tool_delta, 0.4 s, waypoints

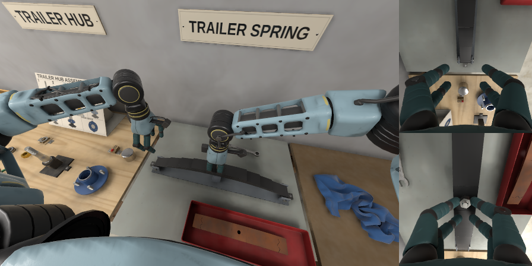R 60 476 241, 0 100 0, -19 0 -98, 16, tips 19 -16 131, 19 16 131, -19 14 131, -19 -14 131. L -175 397 299, 0 100 0, -23 0 -97, 56, tips 19 36 131, 19 -36 131, -19 -36 131, -19 36 131. Base. Camera 608, 0 76 65, 100 0 0

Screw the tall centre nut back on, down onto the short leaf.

R500502500500500491484t500511495i500483491m500484492r500516492 L500500500500500500501t500501500i500500500m500500500r500500500 B500500500
